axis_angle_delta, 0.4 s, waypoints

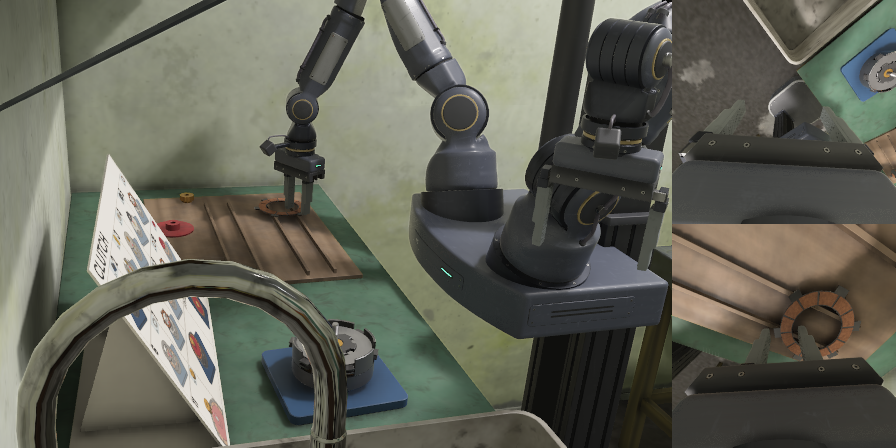R 330 -391 38, 1 0 -100, 51 -86 0, 40. L 178 420 281, 0 0 -100, 71 -70 0, 110. Base. Camera 708 1115 611, -28 -89 -37, -96 28 6

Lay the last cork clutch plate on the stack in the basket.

right position: 0.0 0.0 -0.6; rotation: -0.68 -0.58 0.44 0.1
left position: 0.0 0.0 0.0
base: 0.0 0.0 0.0
